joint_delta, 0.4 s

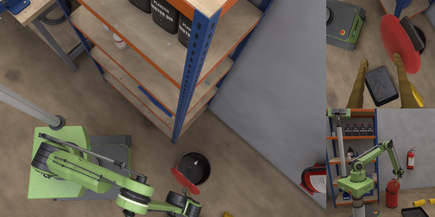R joints 22 64 157 12 105 -140, 675 -198 559, -17 29 -94, 87 49 -1, 78. Torso joints 186. Camera 575 -111 2213, 0 27 -96, 100 -3 -1

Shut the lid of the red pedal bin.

R461514480513489540501
